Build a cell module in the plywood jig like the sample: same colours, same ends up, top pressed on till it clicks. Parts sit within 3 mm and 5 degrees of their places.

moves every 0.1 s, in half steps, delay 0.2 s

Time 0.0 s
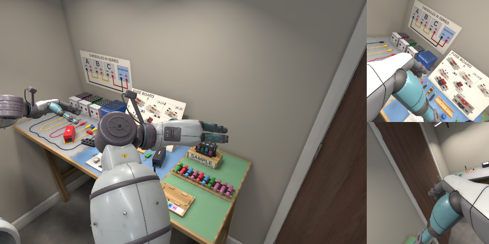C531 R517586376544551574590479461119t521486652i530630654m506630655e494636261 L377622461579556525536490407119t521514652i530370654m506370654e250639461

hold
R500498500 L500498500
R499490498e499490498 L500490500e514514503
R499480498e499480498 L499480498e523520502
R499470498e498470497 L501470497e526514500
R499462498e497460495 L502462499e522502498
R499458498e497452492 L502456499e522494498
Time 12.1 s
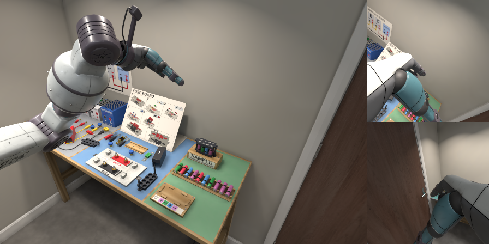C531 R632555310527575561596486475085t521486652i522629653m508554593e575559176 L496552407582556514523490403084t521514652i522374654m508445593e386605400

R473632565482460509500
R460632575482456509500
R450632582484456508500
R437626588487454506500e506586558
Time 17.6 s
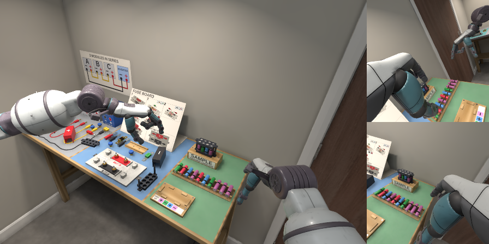C531 R562644381468592522538492592085t521486652i522629653m508554593e575623233 L473617416540592501412538473043t522485653i521399654m508446593e321607384

L482554505520530513500
L483554504521530515500
L484552505521530515500
L484550505521530515500
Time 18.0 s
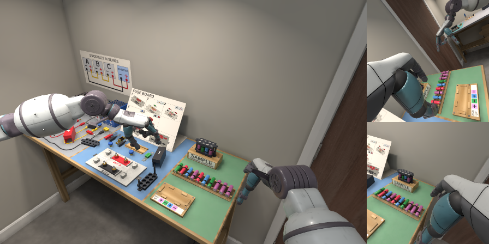C531 R562644381468592522538492592085t521486652i522629653m508554593e575623233 L468629418531595508405531502043t522485653i521399654m508446593e321608384

L482552505520530513500
L482554505520530513500
L482554505521530515500
L482552505521530515500
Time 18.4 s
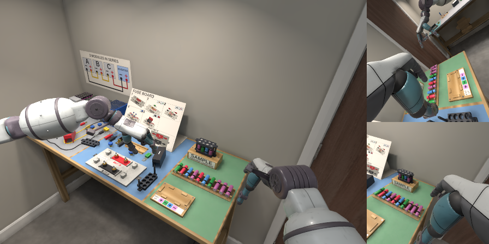C531 R562644381468592522538492592085t521486652i522629653m508554593e575623233 L465639419525596516405521523043t522485653i521399654m508446593e322609384

L483548504520528513500
L485544502516524511500
L489532502513518509500e505498504
L494522502509512506500
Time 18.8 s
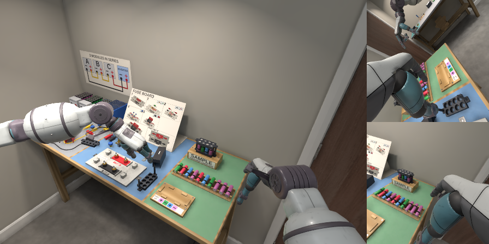C531 R562644381468592522538492592085t521486652i522629653m508554593e575623233 L461650420520594526412506546043t522485653i521399654m508446593e324611384

L497510502
hold
hold
hold
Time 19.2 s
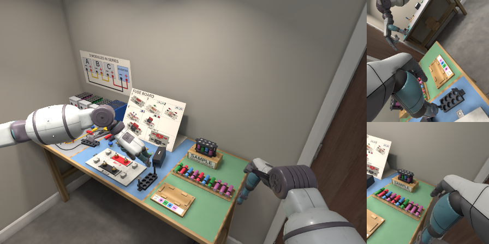C531 R562644381468592522538492592085t521486652i522629653m508554593e575623233 L460653421519594529414502551043t522485653i521399654m508446593e324610384

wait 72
Rt500502501i499491502 L502512503
Rt500506501i499487502 L507526507
Rt500509501i500485501 L513544513
Rt500511501i500488500 L516554521
Rt500511501i500496500 L516558521
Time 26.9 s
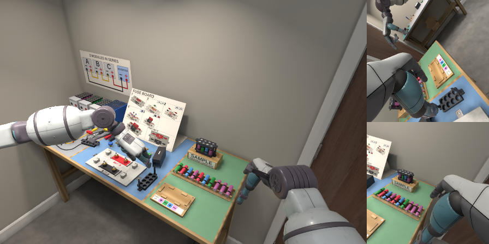C531 R562644381468592522538492592077t521489652i521619655m508554593e575623233 L461657421519594529414502551043t522485653i521399654m508446593e326613384

Ri500497500 L516556518
Rt500504498 L511544514
Rt500497499 L508530509500500500500
Rt500509501i501488501m500500498 L504512507
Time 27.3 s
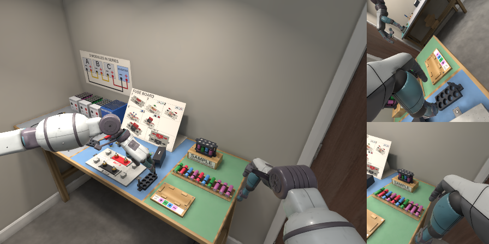C531 R562644381468592522538492592061t522501654i521611654m508554593e575623233 L464668426519594528414502551043t522485653i521399654m508446593e331618384

Rt500502500i500500501m501500500
Rt500503500i500499500m500500501 L500500500
Rt500500499i500506499m500500501
Ri500503499 L500504500t500498500i500502500
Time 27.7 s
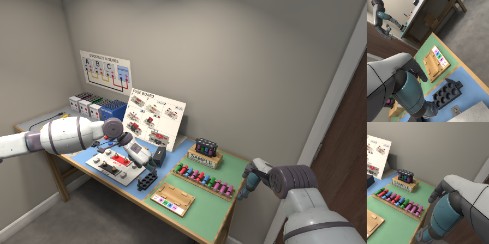C531 R562644381468592522538492592054t522506654i522606655m509554592e575623233 L465671427519594528414502551043t522485653i521399654m508446593e331619384

L503518505
L507538507t500487499i501512499m500500498
L508560509t500499500i500501500m500500501
L508570512t500496500i500504500m500500501e517522496
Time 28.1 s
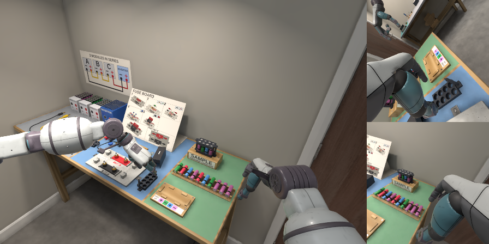C531 R562644381468592522538492592056t522506653i522610654m509554593e575623233 L465672427519594529414502551041t522484653i521400654m508446593e332619384

L505562508501500502500t500503501i500497501m500500501
L502542503t500501500
L500520500
Lt500501500
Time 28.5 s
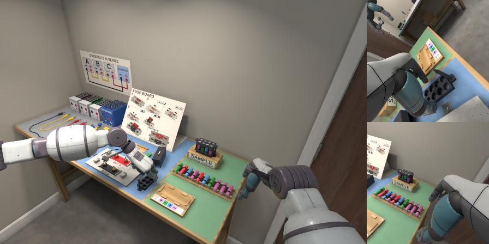C531 R562644381468592522538492592056t522506653i522610654m509554593e575623233 L467685429518594528414501551034t521480653i521404654m508446593e335624383

hold
hold
L500502500
L500504500
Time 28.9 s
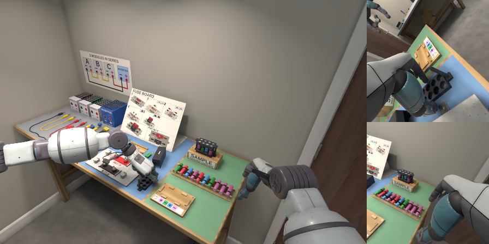C531 R562644381468592522538492592056t522506653i522610654m509554593e575623233 L467688429518594529414501551037t521481653i522403655m508446593e336625383

L500504500
L500504500
L500506500
hold
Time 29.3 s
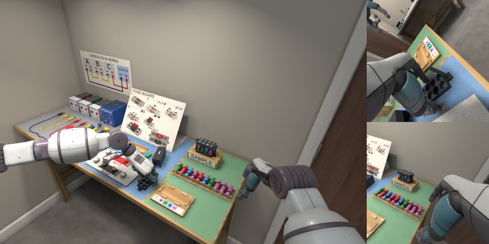C531 R562644381468592522538492592056t522506653i522610654m509554593e575623233 L467688429518594529414501551037t521481653i522403655m508446593e336625383

L500504500
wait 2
Lt501498500i500502500
Lt501495500i500505500
hold
Li500505500
Lt501495500i501506500
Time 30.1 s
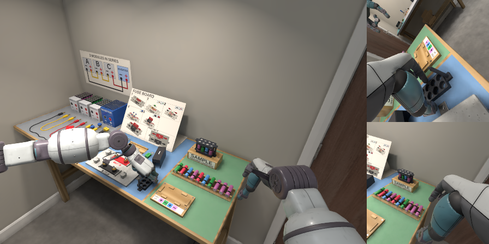C531 R562644381468592522538492592056t522506653i522610654m509554593e575623233 L467688429518594529414501551036t521481653i522404655m508446593e336625383

hold
Lt501495500i501506500
Lt501495500i501506500
Lt501497499i500504499
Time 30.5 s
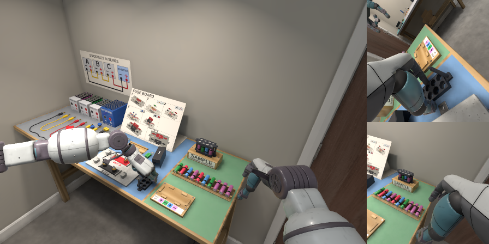C531 R562644381468592522538492592056t522506653i522610654m509554593e575623233 L467688429518594529414501551030t521478654i522409655m509446593e336625383

Lt501490498i501510498m500500497
Lt502484497i502516496m500501496
Lt502481497i502518496
Li503518496m500500496
Lm500500496
